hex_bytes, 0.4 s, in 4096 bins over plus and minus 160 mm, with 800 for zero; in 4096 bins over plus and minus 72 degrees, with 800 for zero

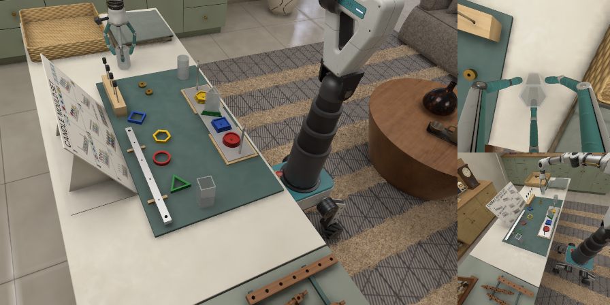R -362 825 1289, 0 100 0, -23 0 97, 58, tips 0 -36 199, 31 18 199, -30 18 199. Base. Camera 1664, 7 73 68, 99 -10 0

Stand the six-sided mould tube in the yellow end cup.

800800800800800800BF08008448017BF7DE8018427E1800800800800
